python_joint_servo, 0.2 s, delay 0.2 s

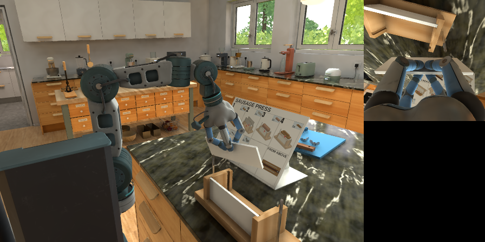R joints 122 -13 -8 103 -2 65 -72, -145 -500 217, -10 -33 -94, 82 -56 11, 10, tips 0 -15 156, 15 0 156, 0 14 155, -14 0 156. Torso joints 584. Base. Camera -712 -1 553, 83 -47 -32, -50 -86 -3
arm.servo_j([2.131, -0.234, -0.140, 1.791, -0.026, 1.137, -1.260])
arm.gripper.move(0.010)
arm.move_thumb(0.000, -0.015, 0.156)
arm.move_index(0.015, 0.000, 0.156)
arm.move_middle(0.000, 0.014, 0.155)
arm.move_ring(-0.014, 0.000, 0.156)
torso.move(0.584)
base.move(0.000, 0.000, 0.000)

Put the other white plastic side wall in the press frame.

arm.servo_j([2.156, -0.105, 0.240, 1.294, -0.032, 1.511, -1.279])
arm.gripper.move(0.000)
arm.move_thumb(0.001, 0.002, 0.146)
arm.move_index(-0.015, 0.001, 0.135)
arm.move_middle(0.003, -0.014, 0.136)
arm.move_ring(0.014, 0.001, 0.136)
